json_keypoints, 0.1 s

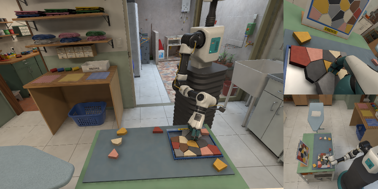R 411 -387 57, 0 0 -100, 54 -84 0, 56, tips 14 11 125, 24 81 125, 7 82 125, -10 43 56, -22 42 51. Base. Camera 825 -861 674, -82 29 -49, 36 93 -6
{"arm": {"points": [410.6, -386.7, 176.7, 390.2, -354.7, 56.8, 430.9, -418.5, 56.7], "thumb": [13.6, 10.9, 124.6], "index": [23.7, 81.2, 125.2], "middle": [6.5, 81.8, 125.4], "ring": [-10.5, 43.0, 56.1], "little": [-22.1, 42.1, 50.8]}, "base": [0.0, 0.0, 0.000]}

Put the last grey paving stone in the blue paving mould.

{"arm": {"points": [412.0, -389.3, 171.3, 395.7, -363.7, 51.3, 428.3, -414.8, 51.3], "thumb": [14.0, 25.0, 123.6], "index": [22.7, 74.6, 125.4], "middle": [5.6, 74.8, 124.1], "ring": [-10.7, 43.2, 56.1], "little": [-21.6, 41.7, 51.1]}, "base": [-0.2, 0.1, 0.000]}
